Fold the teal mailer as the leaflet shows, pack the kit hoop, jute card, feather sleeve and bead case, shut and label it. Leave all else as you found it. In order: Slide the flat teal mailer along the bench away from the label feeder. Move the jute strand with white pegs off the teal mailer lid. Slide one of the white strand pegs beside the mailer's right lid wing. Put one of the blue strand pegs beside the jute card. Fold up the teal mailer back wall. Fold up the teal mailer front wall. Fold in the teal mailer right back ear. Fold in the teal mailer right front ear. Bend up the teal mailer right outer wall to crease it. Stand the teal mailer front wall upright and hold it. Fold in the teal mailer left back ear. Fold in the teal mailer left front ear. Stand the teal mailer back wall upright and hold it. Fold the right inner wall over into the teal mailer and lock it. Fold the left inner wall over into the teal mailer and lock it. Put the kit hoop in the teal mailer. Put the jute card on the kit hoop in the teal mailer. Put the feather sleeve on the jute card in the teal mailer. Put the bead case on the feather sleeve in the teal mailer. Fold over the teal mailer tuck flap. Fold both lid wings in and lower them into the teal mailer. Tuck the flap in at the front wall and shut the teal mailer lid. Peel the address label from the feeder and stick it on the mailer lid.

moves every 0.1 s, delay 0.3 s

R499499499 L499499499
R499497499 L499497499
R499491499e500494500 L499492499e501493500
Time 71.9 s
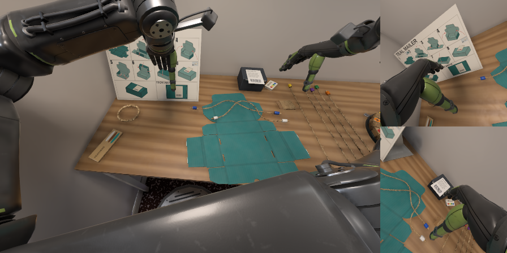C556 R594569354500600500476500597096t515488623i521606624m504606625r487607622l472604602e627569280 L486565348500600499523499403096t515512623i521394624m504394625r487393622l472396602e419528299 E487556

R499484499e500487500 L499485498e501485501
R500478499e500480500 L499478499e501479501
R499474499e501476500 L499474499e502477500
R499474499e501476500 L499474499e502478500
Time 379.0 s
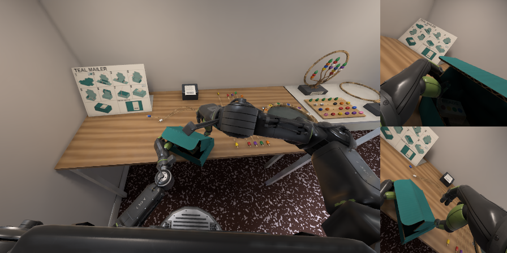C550 R515592332495599517473483595045t515517624i524577625m506577625r490541566l479540560e596574303 L477634348540529587582531452000t524456622i526443626m507451624r490457556l478458551e434629235 E502550

hold
Lt489475486i495517493m499510495
hold
hold
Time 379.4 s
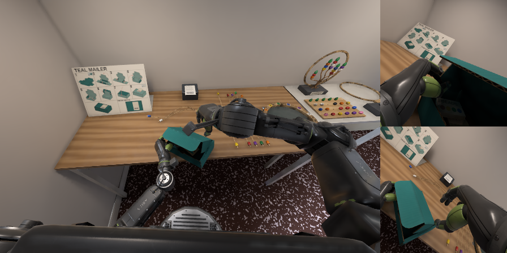C550 R515592332495598517473483595045t515517624i524577625m506577625r490541566l479540560e596574304 L478634348539528587581534452000t523456622i526443626m505452622r490457555l478458551e433629235 E502550

R499499499 Li496518493m498513492
R498499499
hold
Lt489474486i496517493m499511493
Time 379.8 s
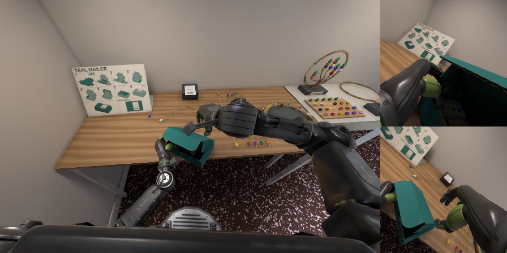C550 R515592332495599517473483595045t515517624i524577625m506577625r490541566l479540560e596574304 L478634348539528587581534452000t523457622i524443626m507452623r490457555l478458551e434629235 E502550

hold
hold
Li496516493m500510494
hold
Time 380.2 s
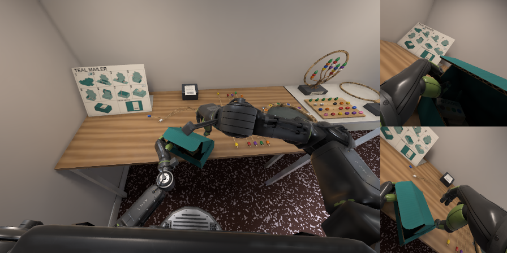C550 R514592332495599517473483595045t515517624i524577625m506577625r490541566l479540560e596574304 L478634348539528587581534452000t523457623i525443626m505452623r490457555l478458551e434629235 E502550

L500499501500495501500t488474486i495515494m500509495e504501507
L500500503501489502500t489473485i495514494m502505497e510503514
Re502496500 L500501505501486503500m503504498e514503518
L500501506501486504500t489474486i496516493e516502519
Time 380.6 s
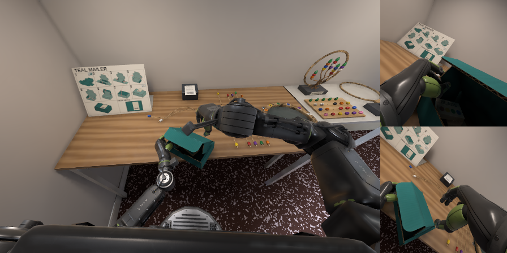C550 R514592332495598517473483595045t515517624i524577625m506577625r490541566l479540560e596574304 L478634348537529588582534455000t522457623i526444626m502452623r490457556l478458551e434629236 E502550

L501500505501486504500t489475486m501511494e520502516
L502500505502486503500i495515494m499515491
L502500505502486503500i495515494m498516490
L501501505501486504500m497517489e524499517
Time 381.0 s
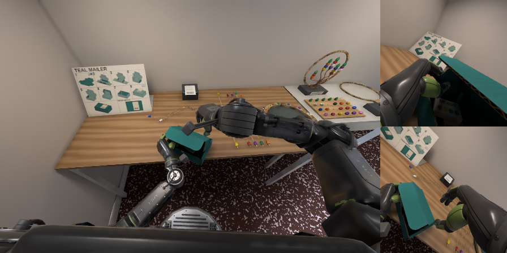C550 R514592332495599517473483595045t515517624i524577625m506577625r490541566l479540560e596573304 L478634350517529594588540472000t521456622i526443626m506449625r490457556l478458551e441630243 E502550

L501501505501486504500i496516493e518497523
L501501506501487503500m498515490e516496525
L500502504501491502500e511497517
hold
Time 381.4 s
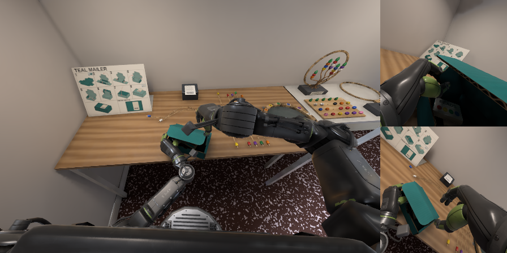C550 R514592332495598517473483595045t515517624i524577625m506577625r490541566l479540560e596573304 L478634353496527596589545491000t521456622i525443626m506450625r490457555l478458551e451630250 E502550

hold
R514507498501494500500t500505500i500496500m500495500 L499501499500495500500e504498508
R529514498502489501500i500495500 L500501499500491500500e509496516
R538517498503486502500t500505500m500495500 L502501498500489500500e511495519
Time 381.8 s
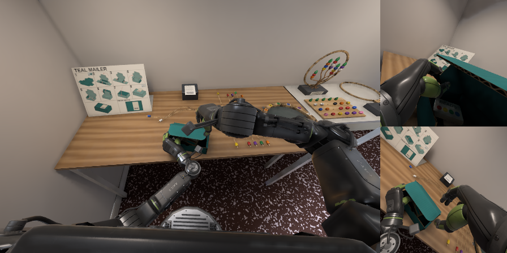C550 R514592332495599517473483595045t515517624i524577625m506577625r490541566l479540560e596573304 L478634354488526596589546498000t521456622i525443626m507450624r490457555l478458551e453629254 E502550

R537517498503486502500t500501500i500499500m500499500 L503501498500490500500e511495518
R535517498502486501500t500508499i500496500m500496499r500500499l500500499 L501501499500493500500
R534517498502486501500t500502500i500497500m500498500l500499500 L499501499
R533517498502486502500t501511497i499494499m500494498l500500499
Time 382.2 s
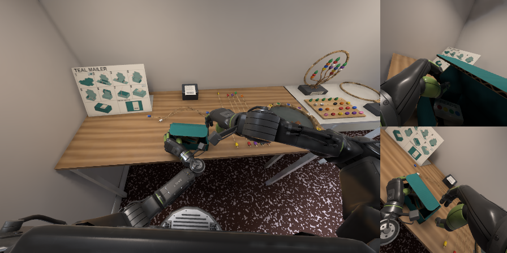C550 R528599332490598519457479588036t515521624i524572625m506572625r490541566l479540560e616574285 L478634353475526593588547510000t521456622i525443626m507450624r490457555l478458551e457627261 E502550

R531516498502487502500t500498500i500499500m500500501l500500501
R520509498502492501500i500501500m500501500r500500501 Lt489476487i496517493m498516490
hold
Rm500501500
